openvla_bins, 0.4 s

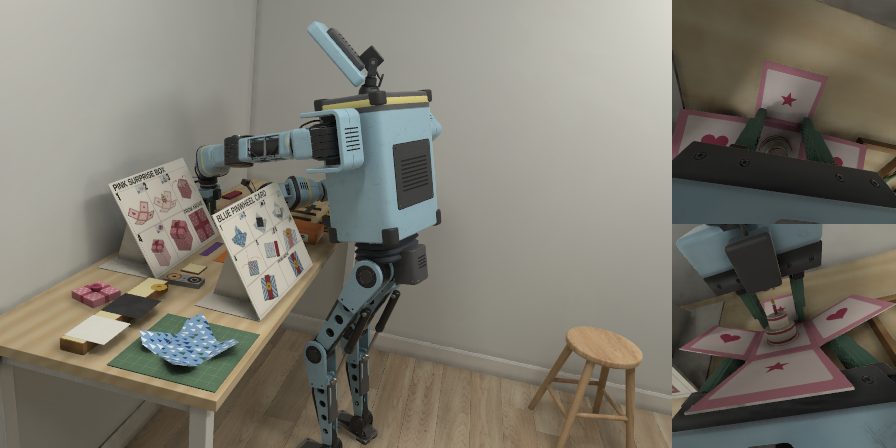R -420 -27 2124, -86 39 32, 22 -27 94, 110. L -483 -25 2141, -1 95 31, 21 -30 93, 49. Base. Camera 727, 11 -94 -32

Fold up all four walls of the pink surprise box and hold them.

125 129 129 128 128 128 255 136 124 123 123 134 113 114 128 128 128
